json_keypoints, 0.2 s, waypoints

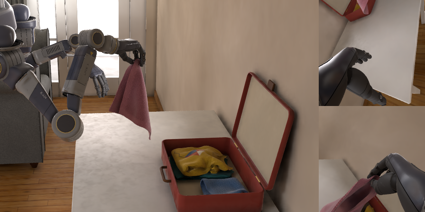R 521 -68 359, 41 28 -87, 71 50 50, 0, tips 8 48 121, 18 56 125, 4 62 127, -12 52 122, -27 53 109. L 360 313 122, 0 0 -100, -65 76 0, 96, tips 15 13 123, 21 -106 124, 4 -107 125, -13 -107 121, -28 -104 102. Base. Camera 366 -1838 858, 13 93 -35, 99 -13 2
{"right": {"points": [471.3, -102.1, 462.6, 513.6, -73.5, 353.5, 527.8, -63.5, 363.5], "thumb": [7.9, 47.5, 120.7], "index": [18.2, 56.1, 125.3], "middle": [3.6, 61.8, 127.4], "ring": [-12.4, 52.4, 122.3], "little": [-27.4, 53.0, 109.4]}, "left": {"points": [360.6, 312.7, 242.3, 322.8, 356.8, 122.4, 397.7, 268.3, 122.3], "thumb": [14.6, 12.5, 122.7], "index": [21.1, -105.8, 124.1], "middle": [3.8, -106.6, 125.1], "ring": [-12.7, -107.1, 121.2], "little": [-28.3, -104.2, 102.4]}, "base": [0.0, 0.0, 0.000]}

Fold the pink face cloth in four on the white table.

{"right": {"points": [471.3, -102.1, 462.7, 513.5, -73.5, 353.6, 527.7, -63.5, 363.6], "thumb": [19.9, 73.9, 105.7], "index": [19.9, 36.0, 116.1], "middle": [4.9, 46.5, 120.4], "ring": [-12.2, 51.1, 121.7], "little": [-27.3, 53.0, 109.4]}, "left": {"points": [360.5, 312.5, 242.3, 322.8, 356.8, 122.4, 397.7, 268.2, 122.2], "middle": [3.8, -107.2, 125.2], "little": [-27.6, -104.2, 102.4]}, "base": [0.0, -0.1, 0.000]}
